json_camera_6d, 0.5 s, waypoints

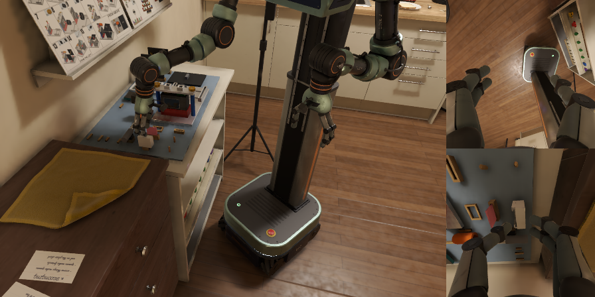R -288 -73 1157, -16 75 64, -20 61 -76, 29, tips 0 -24 145, 12 22 147, -12 22 147. L 264 -49 967, -2 77 63, -65 -49 58, 100, tips 0 60 146, 12 -58 147, -12 -58 147. Base. Camera 789, 2 -77 -63
{"right": {"position": [-0.288, -0.073, 1.157], "rotation": [0.966, 0.252, -0.053, -0.202, 0.614, -0.763], "gripper": 0.029, "thumb": [0.000, -0.024, 0.145], "index": [0.012, 0.022, 0.147], "middle": [-0.012, 0.022, 0.147]}, "left": {"position": [0.264, -0.049, 0.967], "rotation": [-0.757, 0.401, -0.515, -0.653, -0.492, 0.576], "gripper": 0.100, "thumb": [0.000, 0.060, 0.146], "index": [0.012, -0.058, 0.147], "middle": [-0.012, -0.058, 0.147]}, "base": [0.000, 0.000, 0.000]}

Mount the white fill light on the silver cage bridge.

{"right": {"position": [-0.288, -0.072, 1.157], "rotation": [0.967, 0.252, -0.047, -0.197, 0.615, -0.764], "gripper": 0.028, "thumb": [0.000, -0.024, 0.146], "index": [0.012, 0.022, 0.147], "middle": [-0.012, 0.022, 0.147]}, "left": {"position": [0.264, -0.051, 0.967], "rotation": [-0.757, 0.401, -0.516, -0.653, -0.491, 0.577], "gripper": 0.100, "thumb": [0.000, 0.059, 0.145], "index": [0.012, -0.058, 0.147], "middle": [-0.012, -0.058, 0.147]}, "base": [0.000, 0.000, 0.000]}
